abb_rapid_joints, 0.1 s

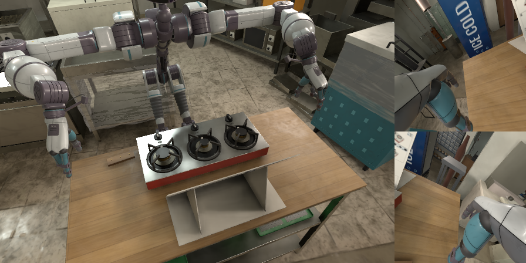R joints 148 84 -115 114 -114 66 -129, 678 -506 158, 0 0 -100, 96 -27 0, 68, tips 21 -3 154, 21 118 155, 9 54 93. L joints 149 84 -116 111 68 -64 47, 688 525 159, 0 0 -100, -97 -25 0, 68, tips 22 2 153, 21 -118 154, 9 -54 93. Torso joints 401. Base. Camera 1336 -237 817, -68 22 -70, 33 94 -2
T_ROB_R: MoveAbsJ [147.7,84.0,-114.8,114.4,-114.2,66.1,-129.1], vmax, fine, tool0;
T_ROB_R: g_MoveTo 68.4;
T_ROB_R: Set_thumb [21.1,-2.8,153.7];
T_ROB_R: Set_index [21.3,117.8,155.0];
T_ROB_R: Set_middle [8.7,54.3,92.8];
T_ROB_L: MoveAbsJ [148.8,83.8,-116.1,111.1,67.9,-64.2,46.6], vmax, fine, tool0;
T_ROB_L: g_MoveTo 68.1;
T_ROB_L: Set_thumb [21.6,2.5,153.2];
T_ROB_L: Set_index [21.3,-117.9,154.4];
T_ROB_L: Set_middle [8.7,-54.1,92.6];
Set_torso [400.8];
Set_base [0.0,0.0,0.0];

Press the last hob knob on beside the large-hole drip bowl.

Stop;
